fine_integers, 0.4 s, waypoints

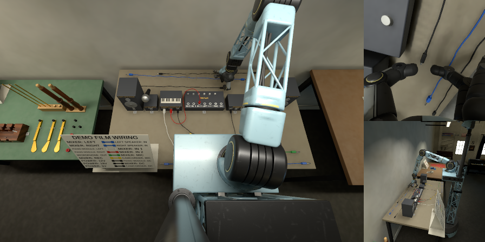R 707 -110 58, 3 0 -100, 97 25 3, 25, tips 0 -25 158, 30 123 159, 0 23 160, -30 123 158. Base. Head 0 69. Camera -4 203 1114, 36 0 -93, 0 -100 0
70729,-10952,5849,19035,24707,355,2510,0,-2550,15762,3034,12279,15878,0,2290,15996,-3034,12311,15849,0,0,0,3,12001

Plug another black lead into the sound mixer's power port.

70665,-10853,-31,20181,25406,2217,2488,0,-2507,15790,3034,12491,15676,0,2244,16021,-3034,12511,15659,-1,0,1,4,11980
